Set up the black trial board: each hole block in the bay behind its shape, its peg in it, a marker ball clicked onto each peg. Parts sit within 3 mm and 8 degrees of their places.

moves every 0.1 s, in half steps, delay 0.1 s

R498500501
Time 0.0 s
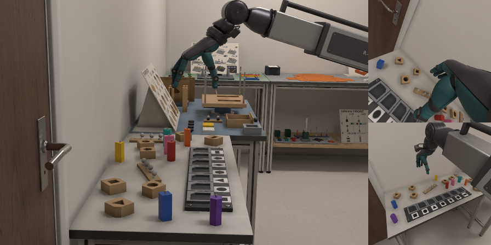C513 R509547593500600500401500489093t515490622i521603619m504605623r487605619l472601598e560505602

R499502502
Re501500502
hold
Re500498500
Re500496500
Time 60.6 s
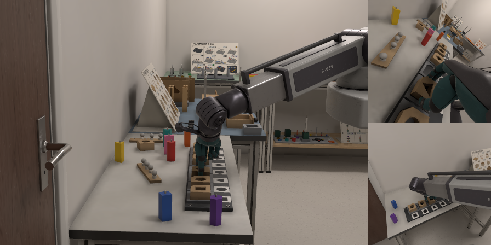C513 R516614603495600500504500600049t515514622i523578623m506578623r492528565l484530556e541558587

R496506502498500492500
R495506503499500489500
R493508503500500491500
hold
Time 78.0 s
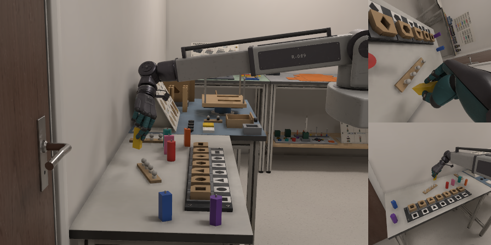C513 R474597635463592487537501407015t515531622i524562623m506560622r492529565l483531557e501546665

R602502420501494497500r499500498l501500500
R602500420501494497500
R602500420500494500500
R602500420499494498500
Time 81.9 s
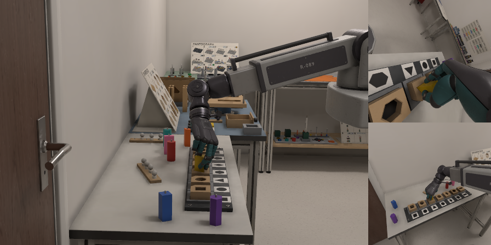C513 R516609602475596490544502410015t515531621i524562623m506560622r492528564l483531557e537553633

R498500501t500500499i500501500m500501500r500500501l500500501
Rt500499500i500501500m500501500r500500501l500500501
Ri500502500m500501500r499500500
Rt500499500i500502500m500502500r500500499
R498498501t501497500i500505500m500504500
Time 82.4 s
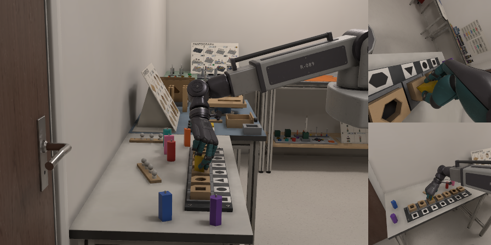C513 R516609602475596490544502410018t515530622i525564623m506562623r492528565l482531557e537553633

Rt500493500i500512500m500510500r500500503l500500503
Rt500494500i499508499m500510500r500501506l500500504
Ri499503500m500506500l500501509
Rl500500505
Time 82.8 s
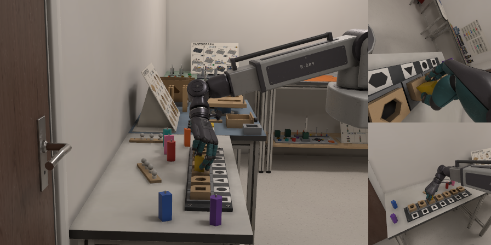C513 R516609602475596490544502410034t515523621i524573623m506572623r492529570l482531562e537553633

Rr499502507l500501505
R499496503i500499500
R501478502r500501503
R500458500r500501502l500501505
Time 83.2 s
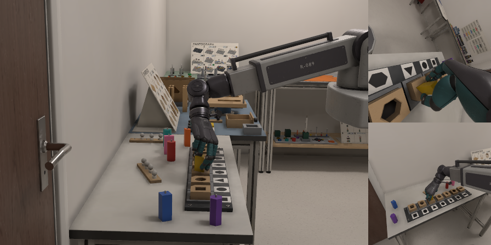C513 R516608602475596490544502410034t515523621i524572623m506572623r491531576l482532566e537551633

R498442501
R498436505t500498500i500502500m500502500
R494456520499504498500t500497500i500503500m500503500
R488484539500510496500
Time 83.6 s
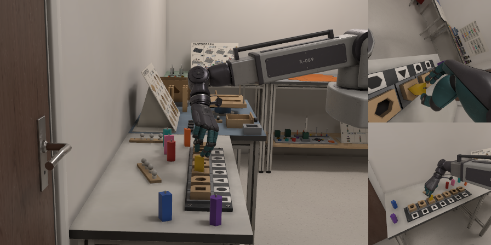C513 R516595604475596490543502410037t515522621i524573623m506574623r491532578l482532570e537541635

R476498571502520495500
R469500601501528493500
R467500616502532490500
R465500621503532492500
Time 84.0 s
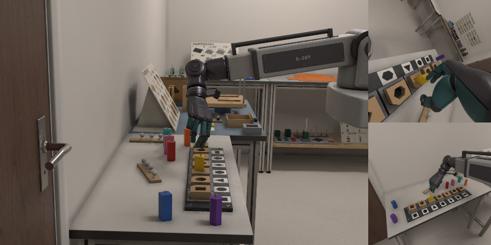C513 R511595620478597494528501404040t515520621i524575623m506575623r491532578l482532570e534541651

R464500624503534492500
R465500625502534490500
R465502625502534490500
R464502624500534491500
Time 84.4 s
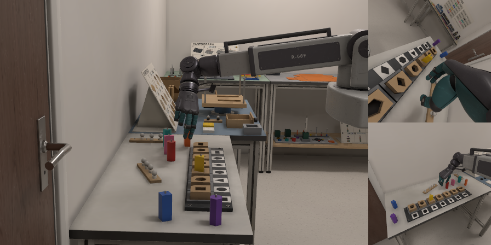C513 R503594647484599500503500400040t515520621i524575623m506575623r491532578l482532570e530541672

R462502625500534491500
R462500625500534491500
R464500624500534491500
R464502624498534492500
